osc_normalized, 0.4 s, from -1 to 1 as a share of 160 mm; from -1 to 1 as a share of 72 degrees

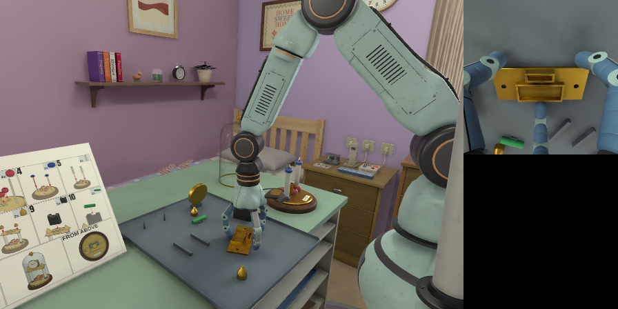R 364 142 878, -5 -3 -100, 1 100 -3, 91, tips 0 -54 147, 46 26 147, -46 27 147. Base. Camera -68 681 1298, 66 -70 -27, -72 -69 3

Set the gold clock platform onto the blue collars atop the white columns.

[-0.001, -0.001, -0.003, 0.000, 0.000, 0.000, 0.05, 0.000, 0.079, 0.000, -0.066, -0.040, 0.000, 0.069, -0.037, 0.000, 0.000, 0.000, 0.000]
